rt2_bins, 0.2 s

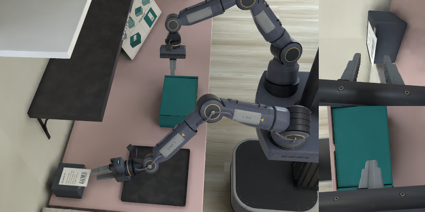R 559 -59 175, 0 42 -91, 100 0 0, 0. L 820 424 88, 96 20 -17, -18 0 -98, 40. Base. Camera 396 1090 1412, 13 -61 -78, -99 -11 -7

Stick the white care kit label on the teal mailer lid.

0 128 128 128 128 128 128 254 150 132 124 128 128 128 163 128 128 128
